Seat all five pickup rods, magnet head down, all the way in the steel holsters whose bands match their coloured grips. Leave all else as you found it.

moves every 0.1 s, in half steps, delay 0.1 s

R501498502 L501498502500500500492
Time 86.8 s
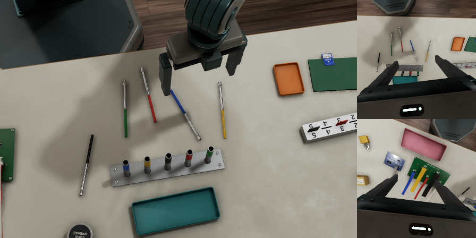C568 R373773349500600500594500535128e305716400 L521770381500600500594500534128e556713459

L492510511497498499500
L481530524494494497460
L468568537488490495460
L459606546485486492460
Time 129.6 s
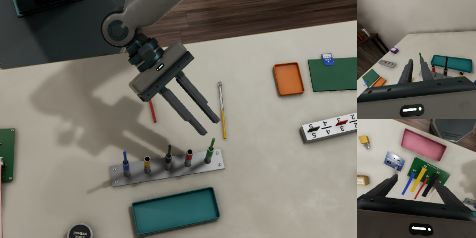C568 R373772349500600500594500535128e305716400 L529781362564554446427522435029e544704449

L528550533596530549500
L530554527587534554500
L531558525583536556500
L529558521573536557500
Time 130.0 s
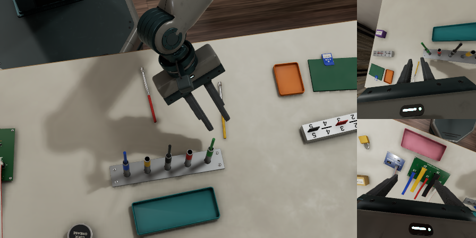C568 R373772349500600500594500535128e305716400 L534789367538590478412528463029e548706453

L525558518562534553500
L522556516551530550500
L515556512539526540500
L512552510527518531500
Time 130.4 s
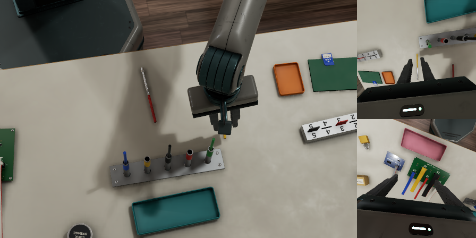C568 R373772349500600500594500535128e305716400 L538799369508599508401509487029e544719446

L506538508515512517500
hold
hold
hold
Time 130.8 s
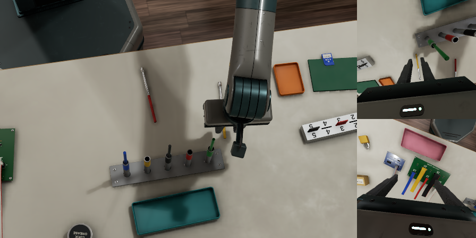C568 R373773349500600500594500535128e305716400 L539805370499598517400500494029e541725443

hold
hold
L498512501
L496526502500500500493
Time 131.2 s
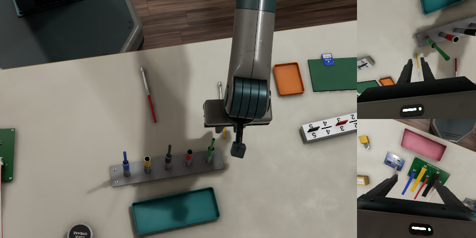C568 R373772349500600500594500535128e305716400 L539806370499599517400500494028e540725443

L496534502
L497534504
L499526503500500500497
L500518504
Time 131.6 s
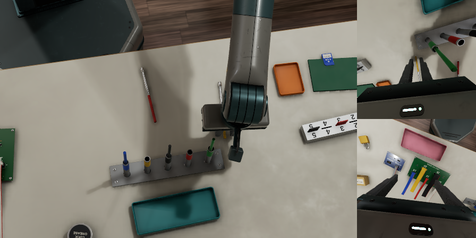C568 R373772349500600500594500535128e305716400 L539811370499598518400500494019e540728442

hold
L502504504
hold
L502500504498500501481
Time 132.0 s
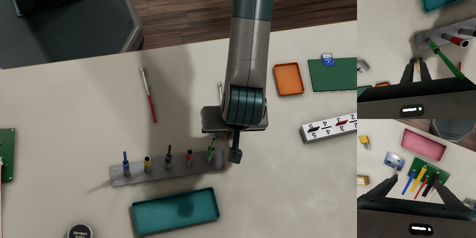C568 R373772349500600500594500535128e305716400 L539812370499598518400500494019e539729442

hold
hold
L499500503
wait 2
L496474500496498497500
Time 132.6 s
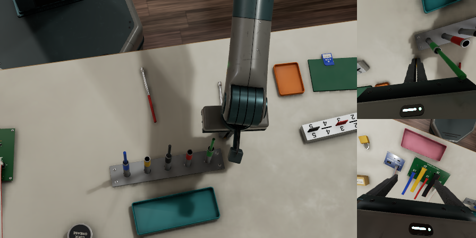C568 R373772349500600500594500535128e305716400 L539812370499598518400500494005e539729442

L488448495493496495500
L475416486483490484500
L459400481472484472500
L447396476458478463500
